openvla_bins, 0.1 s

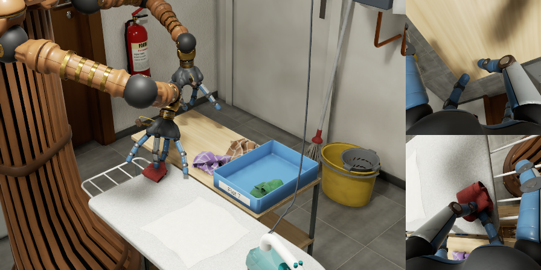R -175 114 2151, -19 98 -3, 26 8 96, 3, tips 0 0 176, 115 0 177, 0 23 175, -115 0 177. L -62 -135 2442, 2 85 52, -50 46 -74, 34, tips 0 27 179, 146 0 157, 0 -27 179, -146 0 158. Base. Camera 2124, -2 -86 -52

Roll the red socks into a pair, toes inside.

129 128 130 135 131 126 0 128 121 132 134 128 125 128 132 132 122 128 126 128 128 128 128 128 128 45 128 128 128 128 128 128 128 128 128 128 128 128 128 128 128
